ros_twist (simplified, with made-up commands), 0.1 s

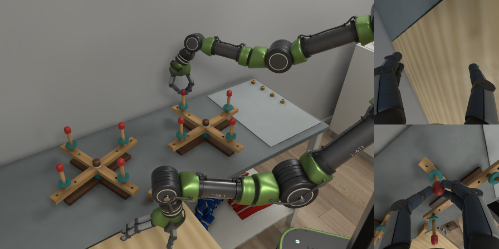R 792 -250 184, -8 -4 -100, -92 -39 9, 13, tips 0 -14 143, 12 16 146, -12 16 146. L 673 472 135, 49 20 -85, -78 -33 -53, 126, tips 0 75 145, 12 -74 147, -12 -74 147. Base. Camera 398 1017 1033, 22 -76 -62, -96 -29 1

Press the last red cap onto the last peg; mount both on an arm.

right_twist: {linear: {x: 0.000, y: 0.000, z: 0.000}, angular: {x: 0.00, y: 0.00, z: 0.00}}
right_gripper: {position: 0.000}
right_thumb: {thumb_x: 0.000, thumb_y: -0.140, thumb_z: 0.070}
right_index: {index_x: 0.000, index_y: 0.120, index_z: 0.050}
right_middle: {middle_x: 0.000, middle_y: 0.130, middle_z: 0.050}
left_twist: {linear: {x: 0.000, y: 0.000, z: 0.000}, angular: {x: 0.00, y: 0.00, z: 0.00}}
left_gripper: {position: 0.126}
left_thumb: {thumb_x: 0.000, thumb_y: 0.000, thumb_z: 0.000}
left_index: {index_x: 0.000, index_y: 0.000, index_z: 0.000}
left_middle: {middle_x: 0.000, middle_y: 0.000, middle_z: 0.000}
cmd_vel: {linear: {x: 0.000, y: 0.000}, angular: {z: 0.00}}
